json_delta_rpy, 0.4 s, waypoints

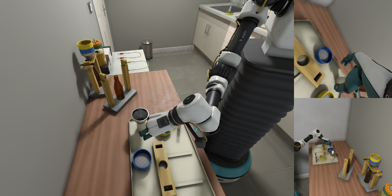R 534 -461 127, -25 -28 -92, 66 -75 5, 65, tips 15 7 125, 24 87 126, 7 87 125, -10 40 66, -22 39 59. Base. Camera 816 -357 619, -66 -30 -69, -39 92 -3

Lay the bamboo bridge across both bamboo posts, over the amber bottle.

{"arm": {"position": {"x": 67.8, "y": 66.4, "z": -54.9}, "rotation": {"roll": 16.9, "pitch": -15.0, "yaw": -11.6}, "grip": 0.69, "thumb": {"thumb_x": 0.0, "thumb_y": -0.2, "thumb_z": 0.0}, "index": {"index_x": 0.0, "index_y": 0.2, "index_z": 0.0}, "middle": {"middle_x": 0.0, "middle_y": 0.2, "middle_z": 0.0}, "ring": {"ring_x": -0.1, "ring_y": 0.0, "ring_z": -0.2}, "little": {"little_x": 0.2, "little_y": 0.0, "little_z": 0.0}}}
